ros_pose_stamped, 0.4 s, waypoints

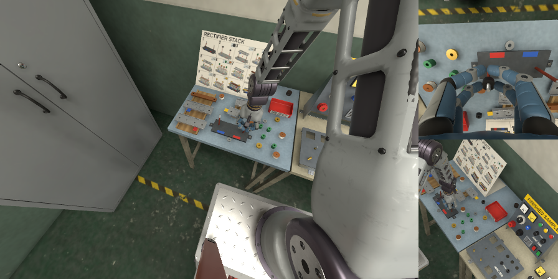R 618 164 913, 0 0 -100, 6 100 0, 1, tips 18 -11 143, 18 6 141, -18 17 145, -18 -18 145. Camera 186 210 1502, 46 15 -88, 31 -95 0
pose: {position: {x: 0.6184, y: 0.1636, z: 0.9131}, orientation: {x: 0.029, y: 1.000, z: -0.001, w: 0.002}}
gripper: {position: 0.0007}
thumb: {thumb_x: 0.0184, thumb_y: -0.0110, thumb_z: 0.1426}
index: {index_x: 0.0184, index_y: 0.0057, index_z: 0.1411}
middle: {middle_x: -0.0184, middle_y: 0.0174, middle_z: 0.1453}
ring: {ring_x: -0.0184, ring_y: -0.0181, ring_z: 0.1452}

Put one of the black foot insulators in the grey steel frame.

pose: {position: {x: 0.6165, y: 0.1628, z: 0.8571}, orientation: {x: 0.024, y: 1.000, z: 0.001, w: 0.005}}
gripper: {position: 0.0000}
thumb: {thumb_x: 0.0184, thumb_y: -0.0106, thumb_z: 0.1423}
index: {index_x: 0.0184, index_y: 0.0053, index_z: 0.1408}
middle: {middle_x: -0.0184, middle_y: 0.0048, middle_z: 0.1406}
ring: {ring_x: -0.0184, ring_y: -0.0048, ring_z: 0.1406}
